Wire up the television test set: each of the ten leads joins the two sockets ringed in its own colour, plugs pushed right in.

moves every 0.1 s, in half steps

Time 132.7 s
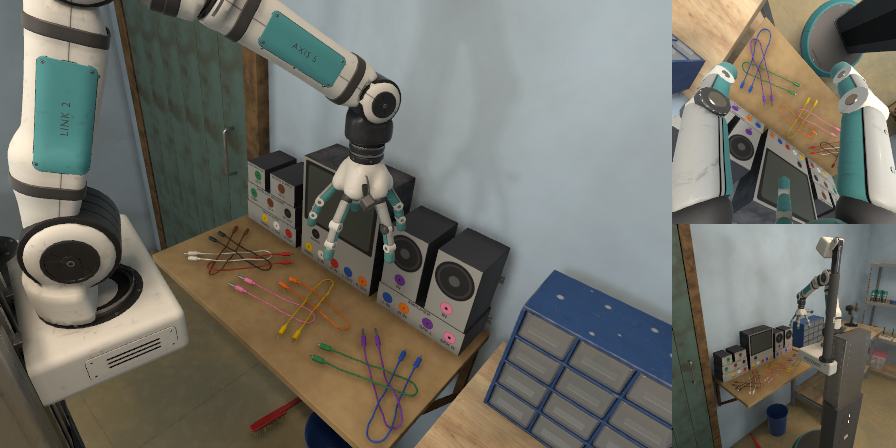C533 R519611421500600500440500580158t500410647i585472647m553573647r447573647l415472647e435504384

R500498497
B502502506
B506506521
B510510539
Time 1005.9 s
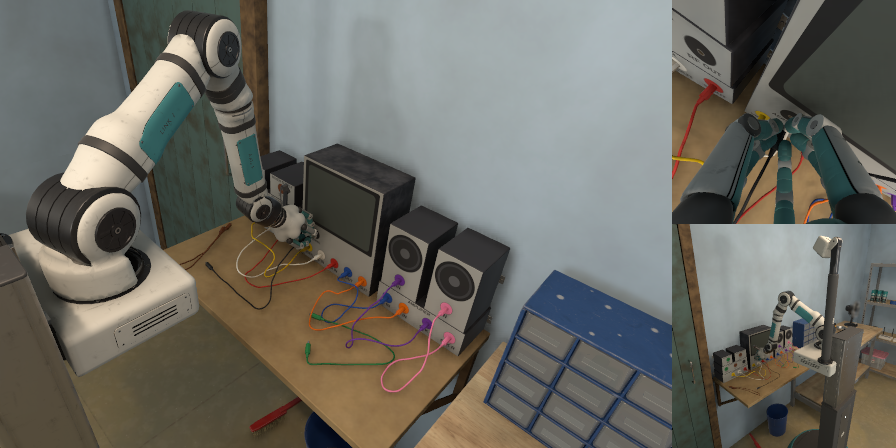C533 R492680515551567554555523420016t500484647i515495647m510513647r491514647l484494647e447541453

R504502496516498485500l507519492
R504502499516498485500
R506500500512498489500l508519491
R506498503r496479491
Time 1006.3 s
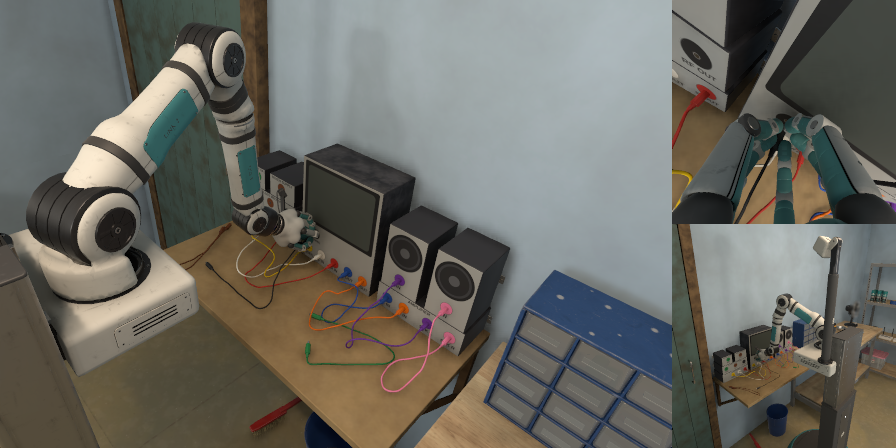C533 R493681516556557561558525423017t500484647i515495647m510513647r491514647l484494647e448546456

R506498503
R507496504l509519491
R506498503r497478490l509520491
R504498501
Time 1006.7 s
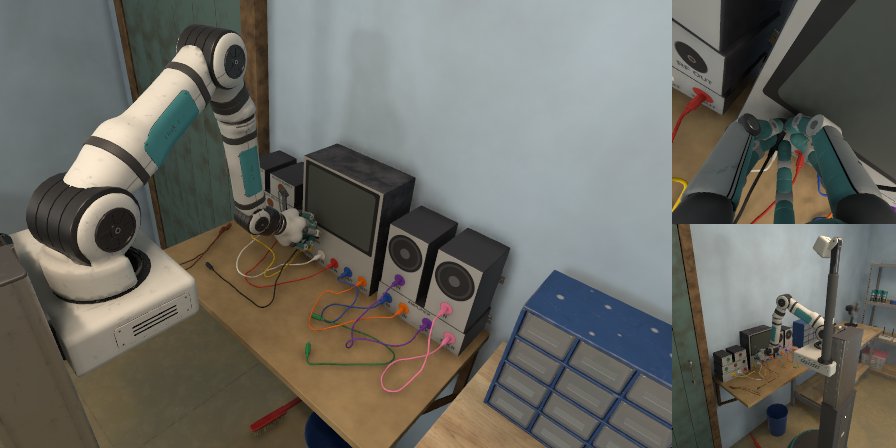C533 R494681517556557561559525423017t500484647i515495647m510513647r490514647l484494647e448546456

R504498501
hold
Rl510520490
Rr497477490
Rl510521490
Rr497477489
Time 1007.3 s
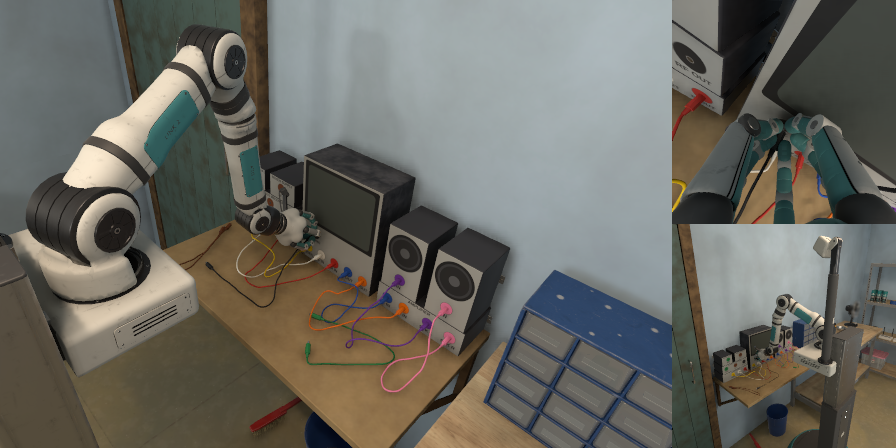C533 R494681517556557561559525423017t500484647i515495647m510513647r490514647l484494647e448547456

Rl511521490
Rr497476489
hold
R501496499501500499500l511521489
R503494500506500497500
R503492500507500496500l512522489
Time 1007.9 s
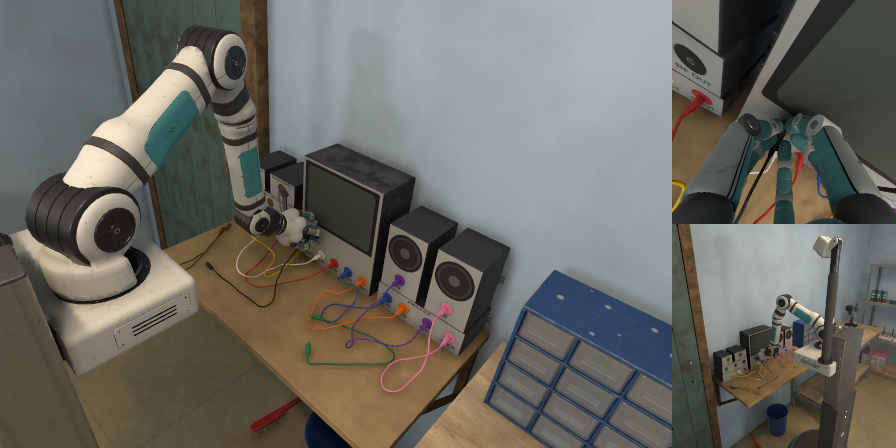C533 R494681517556555562559526423017t500484647i515495647m510513647r490514647l484494647e448547457

R504492501506500494500r498475488
hold
R506494503l513522488
R508494506r499474487
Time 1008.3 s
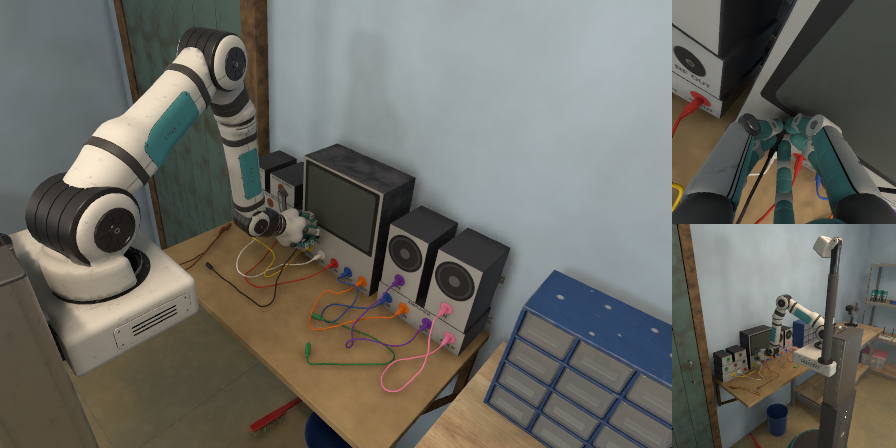C533 R494680517557553562559526424017t500484647i515495647m510513647r490514647l483494648e449547457

R510494507l514522487
R510494507
R510494507
Rr500473486
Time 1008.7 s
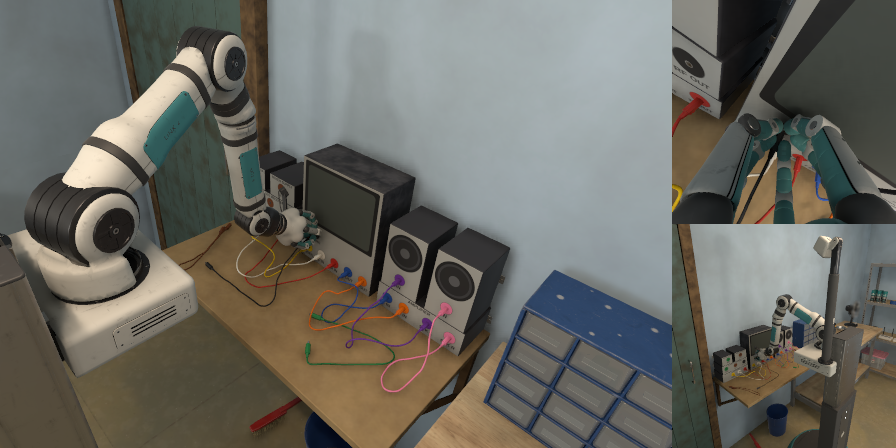C533 R495680518557554562559526424017t500484647i513496646m510513647r490514647l483494648e449547457

Ri503499501l515522486
hold
Rr500473486l516522486
Ri504499502r500472485l516522485
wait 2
R506496503506502494500t500504500i500500502m497497500r501490496l506507496
R501498499507502493500t500498500i504499502m501501500r500495498l503504498
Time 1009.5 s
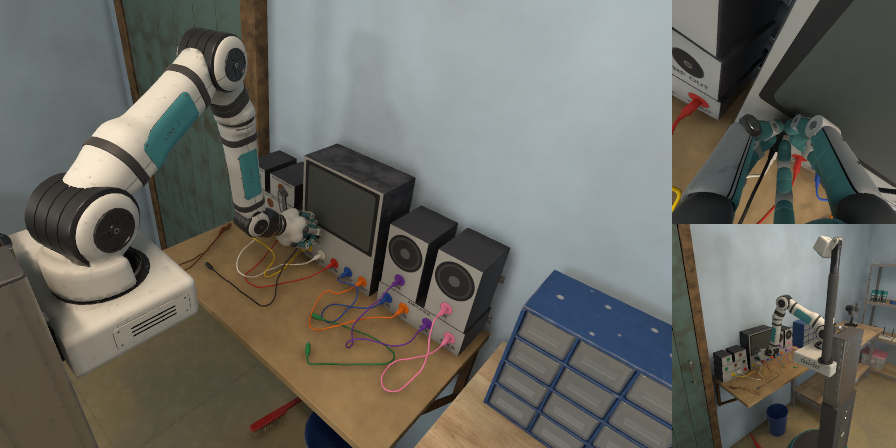C533 R495680518558552563559526424015t500486647i513496646m509512647r490515647l483494647e449548457

R500498497509502492500t500494500i508498501m503504500r497498498l499503498
R500498497511502492500t500490499i513496500m506508499r494502497l495502497
R500496497511502492500t500489500i517495500m507509500r492505497l491501497
R500496497507500493500t500491500i518494501m506508500r491506498l490501498
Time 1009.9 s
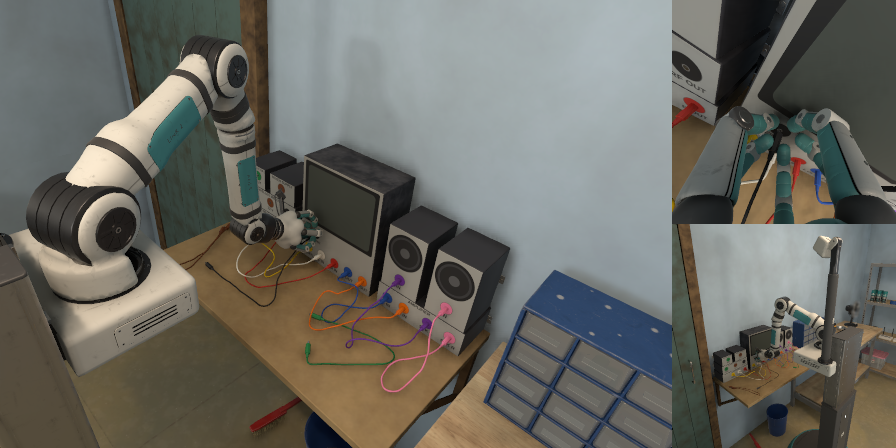C533 R495680517562544565560528425032t500475646i521493644m514519646r486518645l478493645e448551459

R500494497504500496500i518494502r492506499l490500499
R500492497t500498500i516495503r494505500
R500494497i514496504r500503502l497498501
R499494496r503501502l501498502
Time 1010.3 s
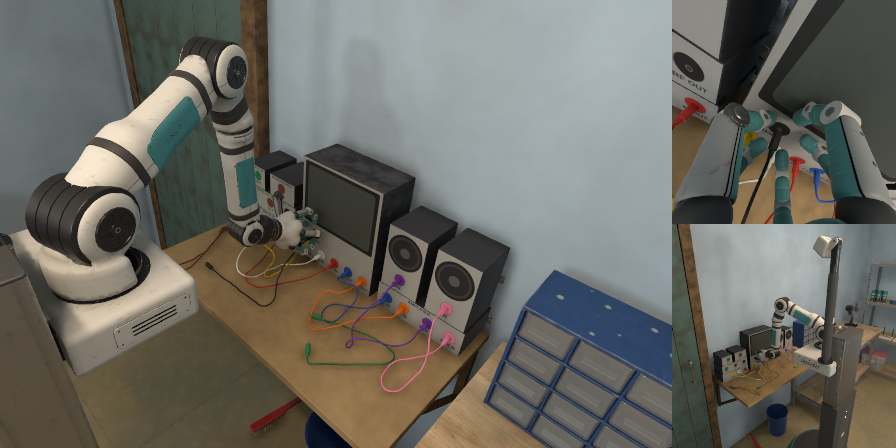C533 R494679517562542566560528425043t500471647i530490644m517523647r480524645l470493645e448552460

R497498494i510497504l503498502
R497502494i508497504r503499501
R497510497i505498504
R499516499i503499503
